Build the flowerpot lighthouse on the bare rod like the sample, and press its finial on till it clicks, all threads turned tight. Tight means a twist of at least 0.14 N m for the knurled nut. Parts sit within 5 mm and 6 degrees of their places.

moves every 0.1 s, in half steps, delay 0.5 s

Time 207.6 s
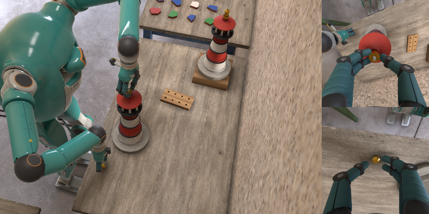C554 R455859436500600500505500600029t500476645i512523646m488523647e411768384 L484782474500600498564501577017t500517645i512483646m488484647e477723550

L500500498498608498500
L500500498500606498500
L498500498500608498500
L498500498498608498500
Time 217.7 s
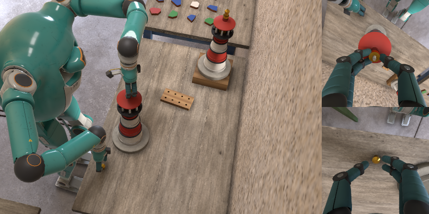C554 R455859436500600500505500600029t500476645i512523646m488523647e411768384 L483783474499600498489502599015t500517645i512483647m488486646e485744548

L500500502500446500500t500501500i500499500m500499500
L498500500502410500500t500503500i500498500m500498500
L498500500502390502500t500504500i500497500m500497500
L498500500502388502500
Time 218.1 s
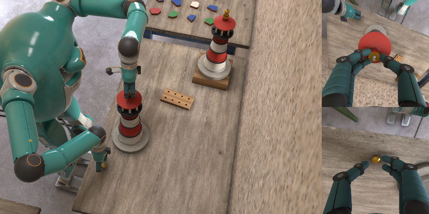C554 R455859436500600500505500600029t500476645i512523646m488523647e411768384 L483783474499600498493502600015t500516645i512482647m488485646e485744548

L498500500502390502500e495480503
L498498498500390500500m500497500
L498500498500388500500
L498500498500388502500t500501501
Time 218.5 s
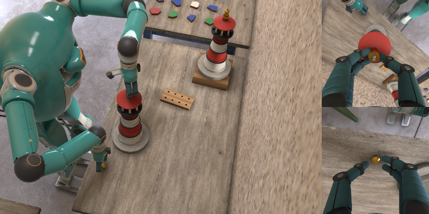C554 R455859436500600500505500600029t500476645i512523646m488523647e411768384 L483783474500600499448501585020t500518645i512480647m488483647e485743548

L498500498501390504500
L501500496502390502500
L501500496502388502500
L500500498502388500500
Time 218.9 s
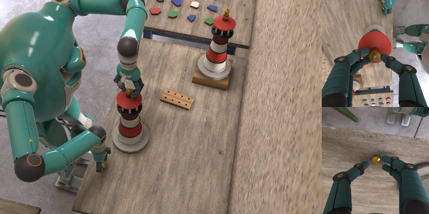C554 R455859436500600500505500600029t500476645i512523646m488523647e411768384 L483783474500600498402500519024t500521645i512479647m488481647e484739549

L502500498500390500500
L502498498500390502500
L502500500502390502500e491478504
L502500500502390502500
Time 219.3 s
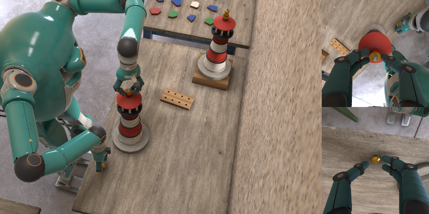C554 R455859436500600500505500600029t500476645i512523646m488523647e411768384 L483783473499600499420499440026t500522646i512479647m488479647e483736549

L502500498502390502500
L502498500502390502500
L502500500502388502500
L502500500500388500500
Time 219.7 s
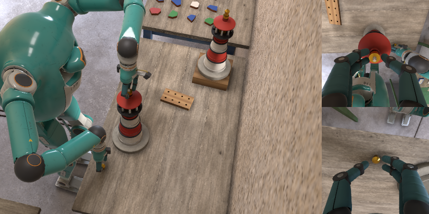C554 R455859436500600500505500600029t500476645i512523646m488523647e411768384 L483783473499600498491498400026t500522646i512479647m488479647e481732549

L502500502502390500500
L500500502502390502500e484472501
L500500502502388502500
L500498502502388502500
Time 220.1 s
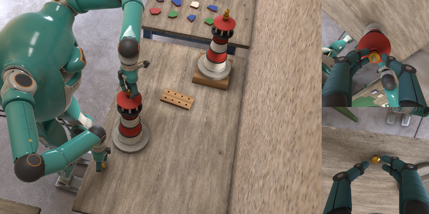C554 R455859436500600500505500600029t500476645i512523646m488523647e411768384 L484783473499600499567500426026t500522646i512479647m488479647e479728549

L500500502500390502500
L500500502500388502500
L499500504502388502500
L498500502502396502500
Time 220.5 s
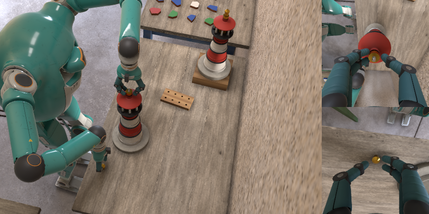C554 R455859436500600500505500600029t500476645i512523646m488523647e411768384 L484783474500600499600500499026t500522646i512479647m488479647e476722549

L498500500502436502500
L500500500500478500500
L500500500500496500500
hold
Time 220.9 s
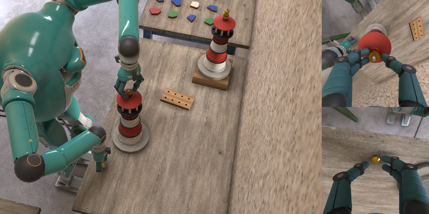C554 R455859436500600500505500600029t500476645i512523646m488523647e411768384 L484783474500600498568502573026t500522646i512479647m488479647e473717549

L500500500500502500500t500495500i500505500m500504500
L500500500500506500500t500494500i500506500m500505500
L500500500500518500500t500494500i500506500m500505500
L500500500500554498500i500506500m500505500
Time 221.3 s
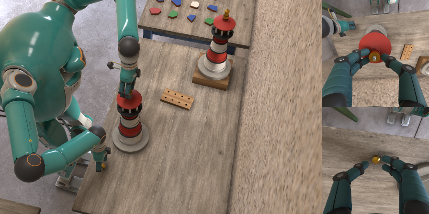C554 R455859436500600500505500600029t500476645i512523646m488523647e411768384 L484783474500600498534502594026t500522646i512479647m488479647e471715549

L500500500498590498500t500497499i500502499m500501500
L502502498498606498500t500493497i500505498m500504498
L502502498498612498500t500489495i500507496m500507497
L500500498498612498500t500488495i500510497m500509497
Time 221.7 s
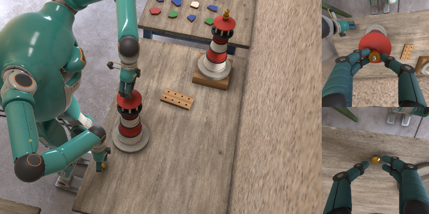C554 R455859436500600500505500600029t500476645i512523646m488523647e411768384 L484783474499600498538502593019t500518646i512482647m488482647e471716549

L500500498500610498500i500509497
L498500498500610498500e511520498
L498500498498610498500m500508497
L498500498498612498500
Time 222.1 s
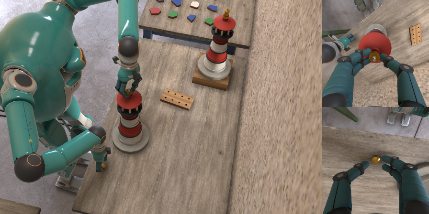C554 R455859436500600500505500600029t500476645i512523646m488523647e411768384 L484783474500600498587501550016t500517646i512483647m488483647e475721550

L498500500498612498500
L498500500498612498500
L498500500500610498500
L498500500500610498500
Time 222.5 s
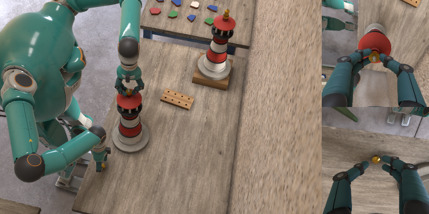C554 R455859436500600500505500600029t500476645i512523646m488523647e411768384 L484783474500600499595500470015t500516646i512484647m488484647e478726550

L498500502498610498500e508514503
L498500502498612500500
L498500502498612500500
L498500502498612498500
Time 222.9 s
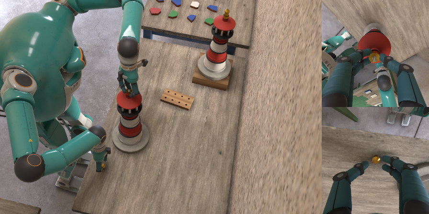C554 R455859436500600500505500600029t500476645i512523646m488523647e411768384 L483783473500600498542499409015t500516646i512484647m488484646e481731549

L499500504498612498500
L499500504498610498500
L499500504498610498500
L501500504500612498500
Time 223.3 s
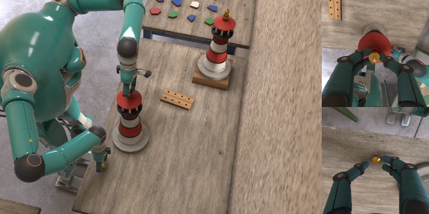C554 R455859436500600500505500600029t500476645i512523646m488523647e411768384 L483783473499600499461498408015t500516646i512484647m488484646e482735549

L501500504500610498500
L501500504500610498500
L503500505498610498500e504508501
L503500505498612500500
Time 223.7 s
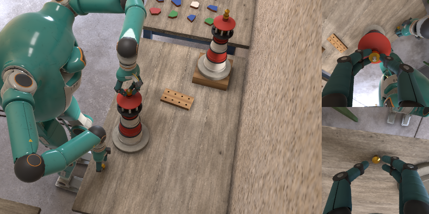C554 R455859436500600500505500600029t500476645i512523646m488523647e411768384 L483783474500600498406499466015t500516646i512484647m488484646e484739549

L504500503500610500500
L504500503500612498500
L504500503498604498500
L504500503500566498500
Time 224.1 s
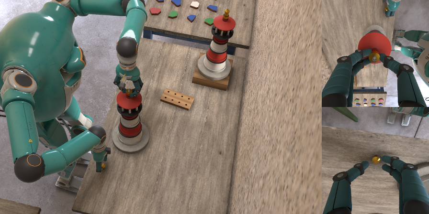C554 R455859436500600500505500600029t500476645i512523646m488523647e411768384 L483783474500600498412501547015t500516646i512484647m488484646e485742549

hold
hold
hold
L502500500500494500500t500495498i500505498m500504499
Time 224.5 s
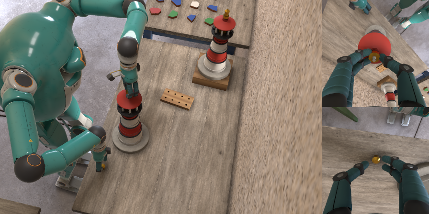C554 R455859436500600500505500600029t500476645i512523646m488523647e411768384 L483783474499600498474502597015t500516645i512484647m488484646e486744548

L502500500500482500500t500501500i500501500m500501500
L500500502500444502500t500502500i500498500m500498500
L500500502500408502500t500503500i500497500m500497500
L500500500502390502500t500503500i500496500m500496500
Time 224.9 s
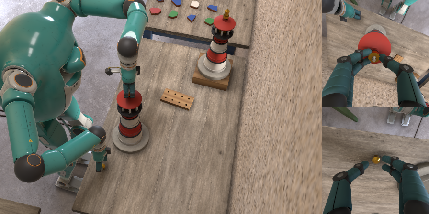C554 R455859436500600500505500600029t500476645i512523646m488523647e411768384 L483783474500600499494501600015t500516645i512483647m488484646e486745548

L500500500502386502500t500503500
L498500498502386502500i500498500m500499500
L498500498502388502500t500502500i500499500
L498500498500390502500e495480503
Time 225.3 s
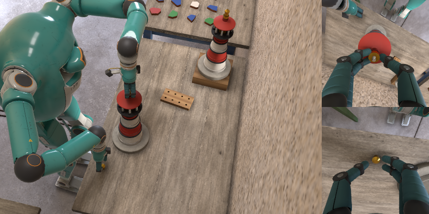C554 R455859436500600500505500600029t500476645i512523646m488523647e411768384 L483783474499600498467502594019t500518646i512482647m488482647e485744549

L498500498500390500500i500501500
L498498498502388500500i500501499
L500500498502388502500
L501500496500390502500
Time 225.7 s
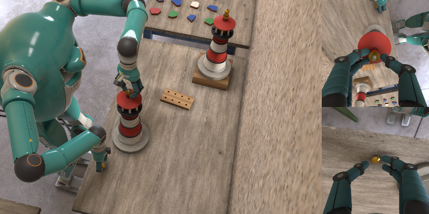C554 R455859436500600500505500600029t500476645i512523646m488523647e411768384 L483783474499600499408500538025t500521646i512478647m488479647e485741549

L500500498500390502500
L502500498502388502500
L502498498502388502500
L502500498502390502500e489476502
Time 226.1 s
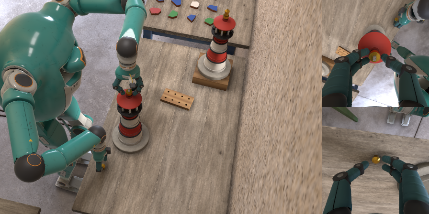C554 R455859436500600500505500600029t500476645i512523646m488523647e411768384 L483783474500600499409499458026t500522646i512479647m488479647e483737549

L502500500502388502500
L502500500502390502500
L502500500502390500500
L502500500502388500500
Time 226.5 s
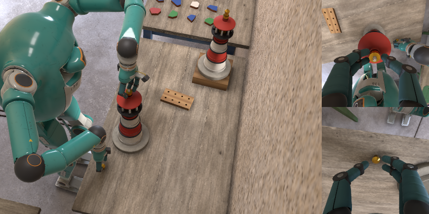C554 R455859436500600500505500600029t500476645i512523646m488523647e411768384 L483783473499600499470498405025t500522646i512479646m488479647e482734549

L500500500500390502500
L502500502500390502500
L502498502502388502500
L500500502502390502500
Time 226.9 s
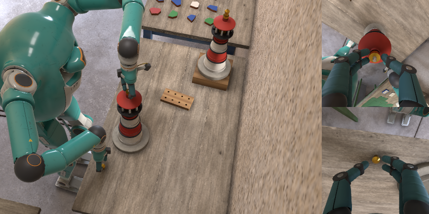C554 R455859436500600500505500600029t500476645i512523646m488523647e411768384 L483783473499600499550499413025t500522646i512479646m488479647e480729549

L500500502502390502500
L500500502502388502500
L500500502502388502500e478470496
L498500502502390502500
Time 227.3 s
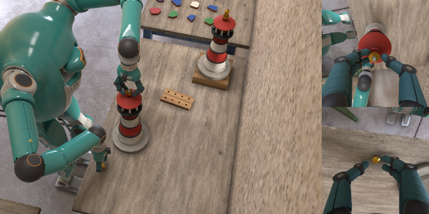C554 R455859436500600500505500600029t500476645i512523646m488523647e411768384 L484783474500600498598500479025t500522646i512479646m488479647e478724550

L498500502502398502500
L498500502500434500500
L500500500500476500500
hold
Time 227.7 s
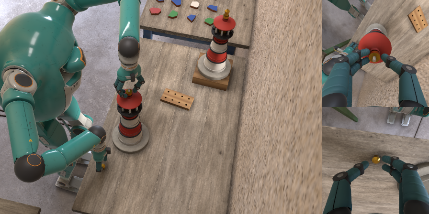C554 R455859436500600500505500600029t500476645i512523646m488523647e411768384 L484783474499600498581502558025t500522646i512479646m488479647e474719549

hold
L500500500500506500500t500495500i500503500m500504500
L500500500500518500500i500510500m500505500
L502500500500554498500t500495500m500505500
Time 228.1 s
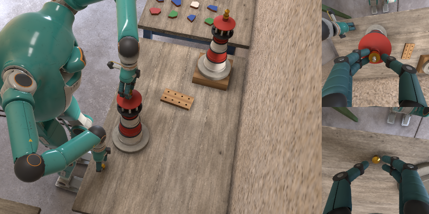C554 R455859436500600500505500600029t500476645i512523646m488523647e411768384 L483783474500600498535502594025t500522646i512479646m488479647e471715549

L502500498498592498500i500505500m500505500
L502500498498608498500t500497499i500501499m500502499
L504500499498610498500t500492497i500504498m500504498
L502500498498612498500t500488495i500507496m500507497
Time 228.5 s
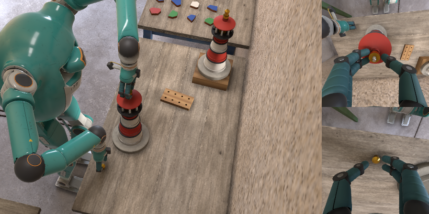C554 R455859436500600500505500600029t500476645i512523646m488523647e411768384 L484783474499600498538502593022t500520646i512480646m488481647e472716549

L500500498498612498500t500492497i500507497m500505498
L500500498498610498500m500506498
L498500498498610498500t500494498
L498500498500610498500
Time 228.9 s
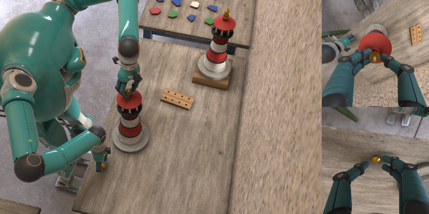C554 R455859436500600500505500600029t500476645i512523646m488523647e411768384 L484783474500600498587501550018t500518646i512483647m488483647e476721550

L498500498500612498500
L498500498498612498500e508516499
L498500500498612498500
L498500500498612498500
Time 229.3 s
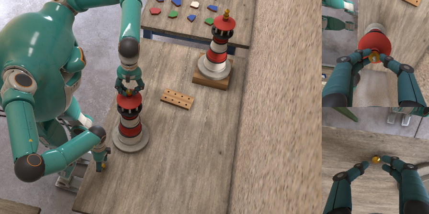C554 R455859436500600500505500600029t500476645i512523646m488523647e411768384 L484783474499600498595500470016t500516645i512483646m488483647e479727550

L498500500498612498500
L498500502498612498500
L500500502500610498500
L500500502500610498500
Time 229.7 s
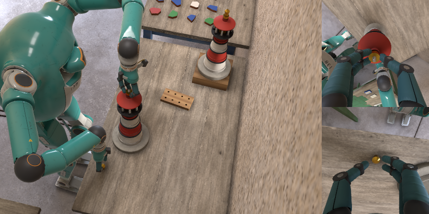C554 R455859436499600500505500600029t500476645i512523646m488523647e411768384 L483783473500600498532499405016t500517645i512484646m488484646e481731549

L500500502498610500500
L500500502498610500500
L499500504498612498500e504508501
L499500504498612498500
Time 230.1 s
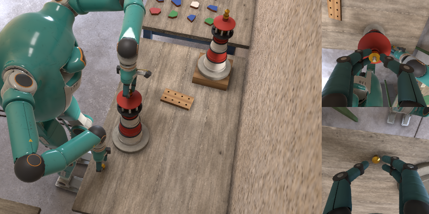C554 R455859436500600500505500600029t500476645i512523646m488523647e411768384 L483783473500600498461498408016t500517646i512484646m488484646e483735549

L501500504500612498500
L501500504500610498500t500491496
L502500502498610498500t500490496i500507498
L504500503498612498500t500489496i500508498m500506498
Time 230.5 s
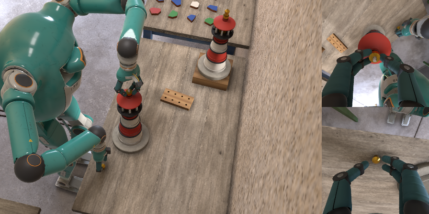C554 R455859436500600500505500600029t500476645i512523646m488523647e411768384 L483783474499600498406499466016t500517646i512484646m488484646e484739549

L504500503500612498500i500508497m500507498
L504500503500610498500i500509497
L506500503500604498500
L504500501500566500500
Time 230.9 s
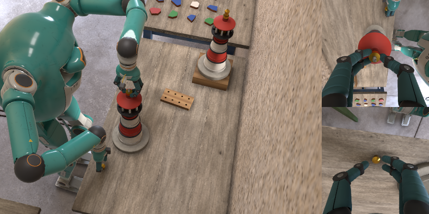C554 R455859436500600500505500600029t500476645i512523646m488523647e411768384 L483784474500600498412500547016t500517645i512484646m488484646e485742549

hold
hold
L502500500500500500500
hold
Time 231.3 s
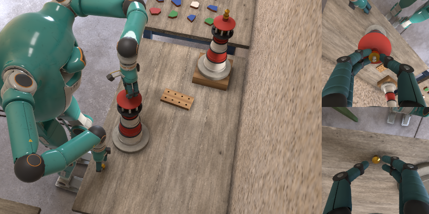C554 R455859436500600500505500600029t500476645i512523646m488523647e411768384 L483784474500600498474501597015t500516645i512484647m488484646e486745548

Lt500493497i500507498m500506498
L502500502500492500500t500498499i500502499m500502499
L502500502500480500500t500501500i500499500m500499500
L502500502500446500500t500502500i500498500m500498500
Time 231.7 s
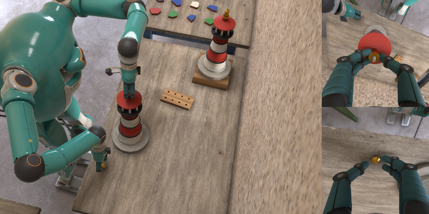C554 R455859436500600500505500600029t500476645i512523646m488523647e411768384 L483784474499600499494501600015t500516645i512484647m488484646e486745548

L500500500502408500500t500503500i500497500m500497500
L500500500502390502500t500503500i500497500m500497500
L500500500500386502500t500503500
L498500500500388502500
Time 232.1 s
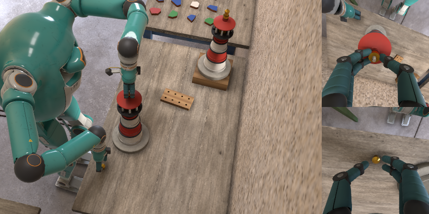C554 R455859436500600500505500600029t500476645i512523646m488523647e411768384 L483784474499600498491502600017t500517645i512483647m488483647e486745548

L496498497502390502500e494478501
L497498495502390502500t500501500
L499500496502390502500
L500502498502390502500
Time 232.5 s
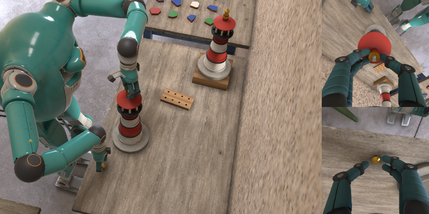C554 R455859436500600500505500600029t500476645i512523646m488523647e411768384 L483784474499600498431501573023t500520645i512479647m488480647e485743549

L500500498502390500500
L500498498500390500500
L500500498500390502500
L502500498502390502500
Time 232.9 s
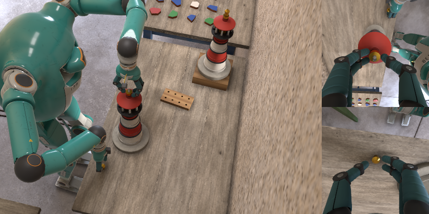C554 R455859436500600500505500600029t500476645i512523646m488523647e411768384 L483783474499600498400499498025t500521645i512479647m488479647e484739549

L502500498502390502500
L502500498502390502500
L502500500502390502500
L502498500502390500500
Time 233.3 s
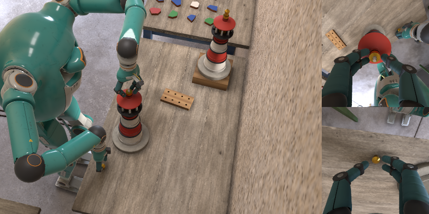C554 R455859436500600500505500600029t500476645i512523646m488523647e411768384 L483783473500600498434499425026t500522645i512479647m488479647e483736549

L502500500502390500500e487474502
L502500500500390502500
L502500500500390502500
L502502502502388502500
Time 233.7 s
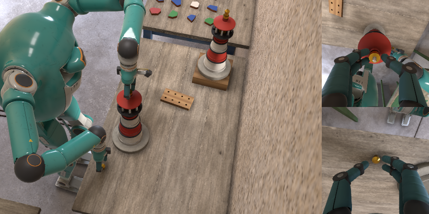C554 R455859436500600500505500600029t500476645i512523646m488523647e411768384 L483784473499600499510499400026t500522645i512479647m488479647e482732549

L502500502502390502500
L500498502502390502500
L500500502502390502500
L500500502502390502500
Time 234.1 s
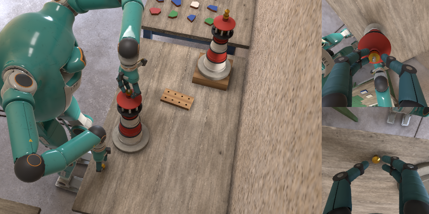C554 R455859436500600500505500600029t500476645i512523646m488523647e411768384 L484783473499600498580499440026t500522645i512479647m488479647e479727550

L500500502502398502500
L500500502500436500500
L500500502500476500500
hold
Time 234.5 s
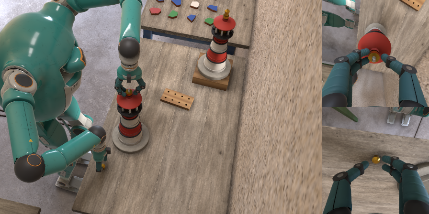C554 R455859436500600500505500600029t500476645i512523646m488523647e411768384 L484783474499600498598501518026t500522645i512479647m488479647e477723550

hold
L498500498500508500500t500496500i500505500m500505500
L498500498500518500500t500495500i500506500
L498500498500548498500m500505500
